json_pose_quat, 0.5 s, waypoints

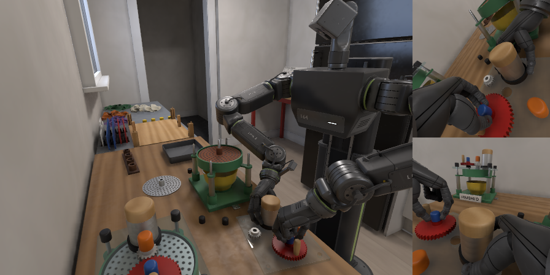R 491 115 20, 17 61 -77, 98 -17 8, 56, tips 17 5 105, 21 71 105, 7 76 105, -9 36 47, -18 35 43. L 529 220 51, 0 0 -100, -67 74 -1, 14, tips 12 -25 104, 20 -52 105, 6 -52 105, -8 -36 47, -18 -35 43. Base. Camera 917 503 480, -48 -81 -34, -85 52 -5
{"right": {"position": [0.491, 0.115, 0.020], "rotation": [0.186, -0.712, -0.617, -0.280], "gripper": 0.056, "thumb": [0.017, 0.005, 0.105], "index": [0.021, 0.071, 0.105], "middle": [0.007, 0.076, 0.105], "ring": [-0.009, 0.036, 0.047], "little": [-0.018, 0.035, 0.043]}, "left": {"position": [0.529, 0.220, 0.051], "rotation": [0.001, -0.359, 0.933, -0.003], "gripper": 0.014, "thumb": [0.012, -0.025, 0.104], "index": [0.020, -0.052, 0.105], "middle": [0.006, -0.052, 0.105], "ring": [-0.008, -0.036, 0.047], "little": [-0.018, -0.035, 0.043]}, "base": [0.000, 0.000, 0.000]}

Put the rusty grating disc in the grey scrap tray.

{"right": {"position": [0.491, 0.114, 0.086], "rotation": [0.185, -0.713, -0.616, -0.278], "gripper": 0.075, "thumb": [0.013, -0.004, 0.105], "index": [0.020, 0.082, 0.105], "middle": [0.005, 0.083, 0.105], "ring": [-0.008, 0.034, 0.054], "little": [-0.017, 0.033, 0.048]}, "left": {"position": [0.528, 0.218, 0.086], "rotation": [0.000, -0.359, 0.933, -0.002], "gripper": 0.030, "thumb": [0.013, -0.017, 0.104], "index": [0.020, -0.061, 0.105], "middle": [0.005, -0.061, 0.105], "ring": [-0.008, -0.034, 0.052], "little": [-0.017, -0.033, 0.048]}}
